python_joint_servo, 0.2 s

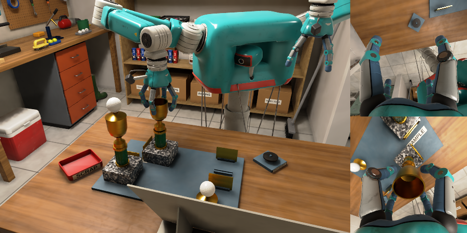R joints 75 113 -73 126 106 -82 -117, 307 -463 212, 0 -1 -100, -83 56 -1, 67, tips 0 -40 123, 40 0 123, 0 40 123, -40 0 123. L joints 115 26 -73 75 -65 98 -14, 419 -19 348, 0 0 -100, 0 -100 0, 126, tips 0 73 123, 73 0 123, 0 -73 123, -73 0 123. Torso joints 478. Camera 1047 -614 586, -84 23 -48, 28 96 -2
right.servo_j([1.301, 1.975, -1.270, 2.194, 1.852, -1.425, -2.043])
right.gripper.move(0.067)
right.move_thumb(0.000, -0.040, 0.123)
right.move_index(0.040, 0.000, 0.123)
right.move_middle(0.000, 0.040, 0.123)
right.move_ring(-0.040, 0.000, 0.123)
left.servo_j([2.012, 0.446, -1.276, 1.302, -1.142, 1.714, -0.246])
left.gripper.move(0.126)
left.move_thumb(0.000, 0.073, 0.123)
left.move_index(0.073, 0.000, 0.123)
left.move_middle(0.000, -0.073, 0.123)
left.move_ring(-0.073, 0.000, 0.123)
torso.move(0.478)

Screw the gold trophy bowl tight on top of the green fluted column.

right.servo_j([1.285, 1.976, -1.256, 2.197, 1.850, -1.419, -2.521])
right.gripper.move(0.063)
right.move_thumb(0.000, -0.038, 0.123)
right.move_index(0.037, 0.000, 0.123)
right.move_middle(0.000, 0.037, 0.123)
right.move_ring(-0.037, 0.000, 0.123)
